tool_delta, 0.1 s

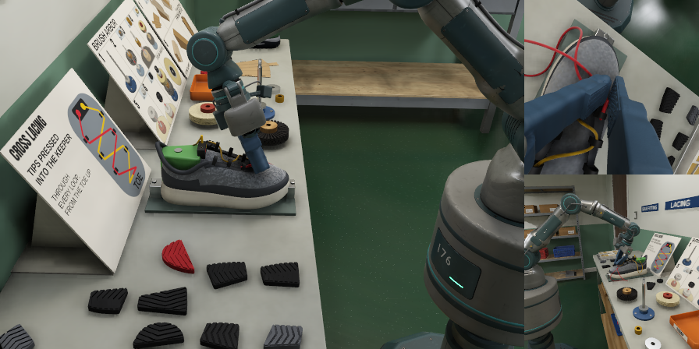R 8 557 900, 39 89 -22, 19 -32 -93, 3. Base. Camera 1502, 1 54 84, 100 -2 0

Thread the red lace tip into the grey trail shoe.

R499500500500504500501
